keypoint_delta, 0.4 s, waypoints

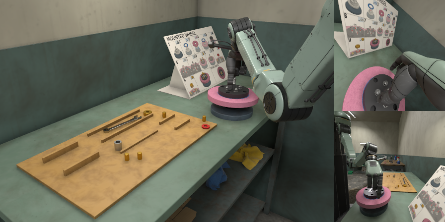R 265 374 1129, 1 100 4, 29 -4 96, 62, tips 23 0 148, 20 110 150, 8 53 90, -13 49 79. Base. Camera 493, 0 41 91, 100 0 0

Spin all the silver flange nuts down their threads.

R478499509504500513497501488t496504501m500500500r500500500 B500500500
